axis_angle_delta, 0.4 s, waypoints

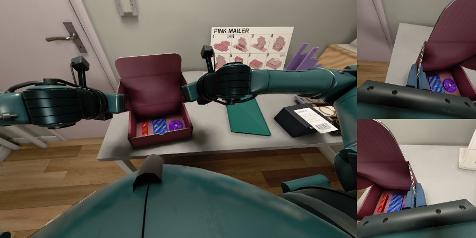R 451 -109 159, 76 24 -61, 32 -95 3, 2. L 443 119 157, 77 -18 -61, -26 -97 -3, 2. Base. Head -10 49. Camera 105 -14 420, 64 -12 -76, -18 -98 0

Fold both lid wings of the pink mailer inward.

right position: -0.1 0.4 -0.2; rotation: 0.11 -0.02 -0.99 8.6; gripper: 0.0
left position: 0.0 -0.4 0.0; rotation: -0.12 0.02 0.99 8.1; gripper: 0.0
base: 0.0 0.0 0.0
